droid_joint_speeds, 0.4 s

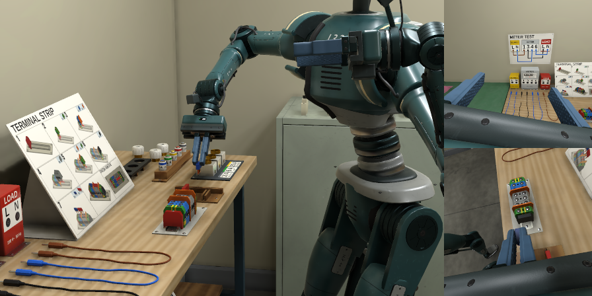R joints 85 79 -110 130 -98 29 -13, 376 -187 120, 32 60 -74, 88 -48 -1, 8. L joints -1 51 64 116 -78 76 -34, 371 465 457, 91 -41 -7, -41 -87 -26, 110. Torso joints 463. Base. Camera 841 1571 602, -28 -93 -24, -96 29 -2

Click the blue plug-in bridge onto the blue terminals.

[-0.04, -0.79, 0.15, -0.35, -0.45, 0.05, 0.82, 1.00, 0.00, 0.00, 0.00, 0.00, 0.00, 0.00, 0.00, 0.00, 0.001, 0.000, 0.000, 0.000]
